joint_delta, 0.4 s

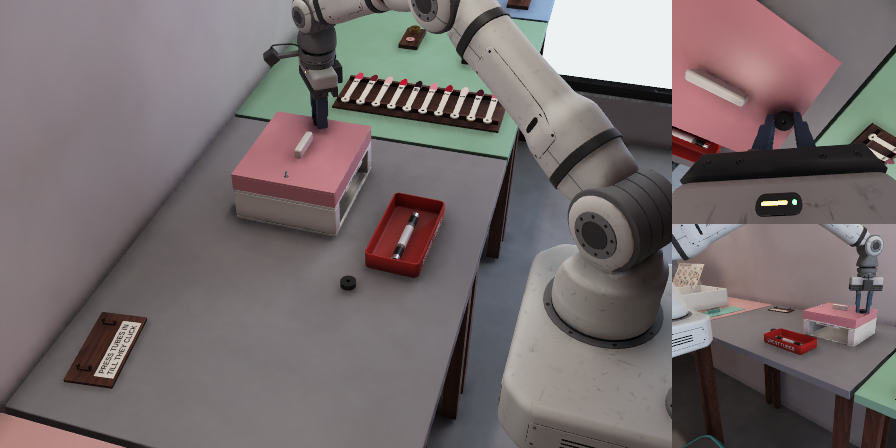R joints 34 57 63 0 61 110, 635 -389 121, 0 0 -100, 59 -81 0, 26. Torso joints 535. Base. Camera 119 924 992, 27 -73 -63, -94 -33 -2

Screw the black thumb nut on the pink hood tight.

R500501499500500514516 B500500500
